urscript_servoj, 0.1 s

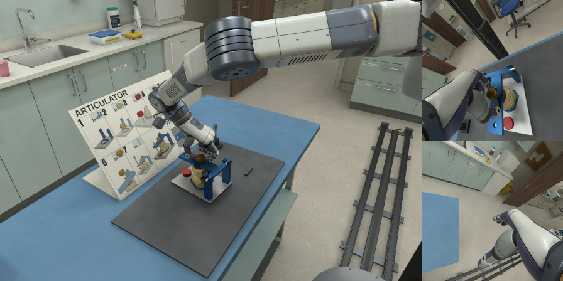R joints 106 15 -74 86 -111 99 -114, 584 2 537, 0 0 -100, 100 0 0, 96, tips 15 -12 123, 21 106 124, 4 106 125, -13 107 122, -28 104 102. L joints 75 74 -114 65 -52 84 32, 352 550 101, 0 0 -100, 58 81 0, 12, tips 18 -28 106, 18 -64 108, 6 -45 62, -10 -42 56, -22 -42 51. Torso joints 875. Base. Camera -317 792 630, 78 -32 -54, -38 -92 0
servoj([1.8535, 0.2689, -1.2874, 1.5078, -1.9356, 1.7207, -1.9811]) # right
rq_move(0) # right
set_thumb([0.015, -0.012, 0.123]) # right
set_index([0.021, 0.106, 0.124]) # right
set_middle([0.004, 0.106, 0.125]) # right
set_ring([-0.013, 0.107, 0.122]) # right
set_little([-0.028, 0.104, 0.102]) # right
servoj([1.3079, 1.2981, -1.9815, 1.1296, -0.9101, 1.4676, 0.5611]) # left
rq_move(224) # left
set_thumb([0.018, -0.028, 0.106]) # left
set_index([0.018, -0.064, 0.108]) # left
set_middle([0.006, -0.045, 0.062]) # left
set_ring([-0.010, -0.042, 0.056]) # left
set_little([-0.022, -0.042, 0.051]) # left
set_torso([0.875])
set_base([0.000, 0.000, 0.0000])

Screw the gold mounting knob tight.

servoj([1.8543, 0.2684, -1.2867, 1.5096, -1.9350, 1.7219, -1.9788]) # right
servoj([1.3334, 1.2485, -1.9906, 1.1760, -1.1128, 1.5524, 0.3534]) # left
rq_move(255) # left
set_thumb([0.018, -0.040, 0.102]) # left
set_index([0.020, -0.052, 0.102]) # left
set_ring([-0.011, -0.042, 0.056]) # left
set_base([0.000, 0.000, 0.0001])
